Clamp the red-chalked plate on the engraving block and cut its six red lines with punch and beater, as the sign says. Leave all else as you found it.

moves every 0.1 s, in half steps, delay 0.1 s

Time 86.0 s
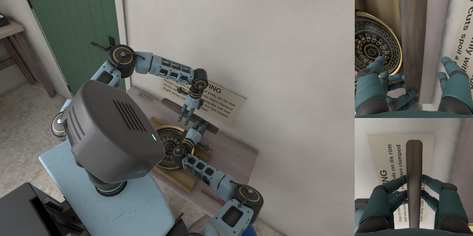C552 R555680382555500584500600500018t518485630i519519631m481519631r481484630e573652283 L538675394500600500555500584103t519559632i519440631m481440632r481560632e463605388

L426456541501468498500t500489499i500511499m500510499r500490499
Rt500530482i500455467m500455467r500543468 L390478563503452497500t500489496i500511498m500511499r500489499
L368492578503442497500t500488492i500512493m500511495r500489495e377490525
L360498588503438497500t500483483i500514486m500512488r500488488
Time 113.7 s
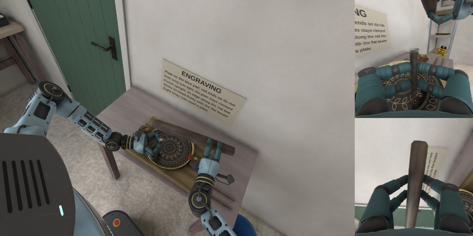C552 R553648334532500595508600497018t518486630i519520630m481517630r481482630e566628215 L508687352600500498498501400006t519511608i519489607m481489607r481511607e395639368

L498502499
L498502499
hold
hold
R503642503484502456500
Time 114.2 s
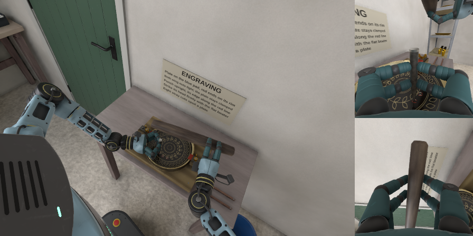C552 R553648334532500595509600497018t518486630i519520630m481517630r481482630e566627215 L508687352600499498498501400006t519511608i519489607m481489607r481511607e394640368

R502738501473500425500e492594571
R498612499486500466500r500547461e497544529
R491394495512498533500t500524488i500452465m501460472e503458471
R489322491517498552500m501466477r500553460
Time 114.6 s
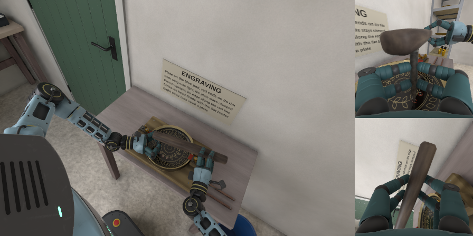C552 R554669335533500595528595490018t519487630i519521631m481513629r481477631e565637221 L508687352600499498498501400006t519511608i519489607m481489607r481511607e394640368

R488366493i500453464m501461473r500549458 L497500497m500519482
R493434497506498515500 L498490499
R499460502 L498476499
R497458507503504503500 L496454499
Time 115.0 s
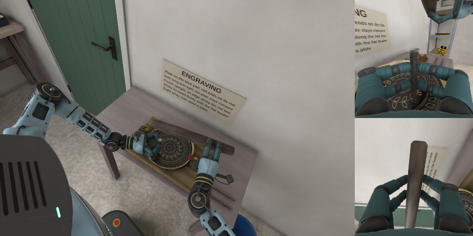C552 R553647334532501595508600496018t518486630i519520631m481517630r481482630e566628215 L508686352600499498498501400006t519511608i519489607m481489607r481511607e394640368

R493456515503510503500 L487438497
R490470525505524507500 L478428498
R488492534505534509500 L476424498
R487510536505538509500 L479434501
